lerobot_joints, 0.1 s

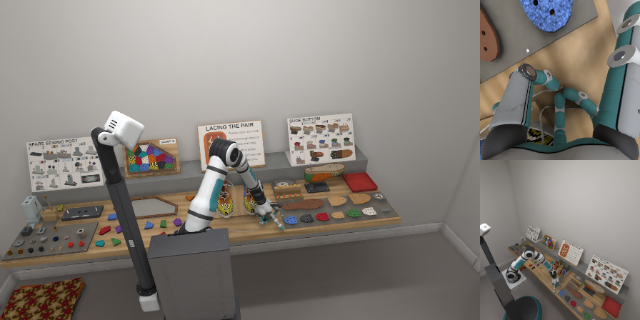R joints 38 35 116 -39 20 -102, 440 -367 5, 5 -31 -95, -15 94 -31, 13, tips 0 -15 132, 111 -36 131, 8 11 132, -9 12 131, -111 -36 131. Torso joints 693. Base. Camera -838 -131 1203, 85 -6 -53, -10 -99 -5
{"j1.pos": 38.1, "j2.pos": 34.9, "j3.pos": 115.5, "j4.pos": -38.7, "j5.pos": 20.2, "j6.pos": -101.8, "grip.pos": 8, "thumb_x.pos": 0.0, "thumb_y.pos": -15.0, "thumb_z.pos": 132.3, "index_x.pos": 111.0, "index_y.pos": -36.0, "index_z.pos": 130.9, "middle_x.pos": 8.4, "middle_y.pos": 11.3, "middle_z.pos": 132.3, "ring_x.pos": -8.6, "ring_y.pos": 11.6, "ring_z.pos": 131.4, "little_x.pos": -111.1, "little_y.pos": -36.1, "little_z.pos": 130.9, "t1.pos": 692.5, "forward.pos": 0.0, "left.pos": 0.0, "turn_left.pos": 0.0}

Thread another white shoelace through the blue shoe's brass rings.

{"j1.pos": 38.0, "j2.pos": 34.2, "j3.pos": 115.9, "j4.pos": -37.1, "j5.pos": 20.5, "j6.pos": -102.3, "grip.pos": 9, "thumb_x.pos": 0.0, "thumb_y.pos": -15.1, "thumb_z.pos": 132.2, "index_x.pos": 113.5, "index_y.pos": -37.2, "index_z.pos": 128.4, "middle_x.pos": 8.4, "middle_y.pos": 11.3, "middle_z.pos": 132.3, "ring_x.pos": -9.6, "ring_y.pos": 15.4, "ring_z.pos": 134.3, "little_x.pos": -112.7, "little_y.pos": -36.7, "little_z.pos": 129.3, "t1.pos": 692.5, "forward.pos": 0.0, "left.pos": 0.1, "turn_left.pos": 0.0}
